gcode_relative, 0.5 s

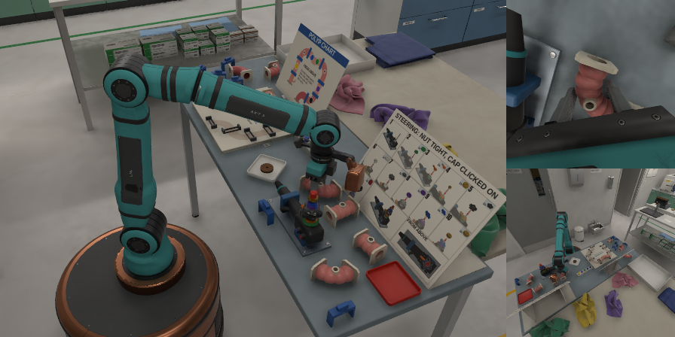R 457 -433 881, -1 0 -100, 95 31 -1, 53. Base. Camera -420 -1108 1848, 52 58 -63, 74 -67 0

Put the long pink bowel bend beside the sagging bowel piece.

G91 G1 X0.3 Y-0.4 Z2.8 A-0.2 B-0.2 C0.0 S30.4
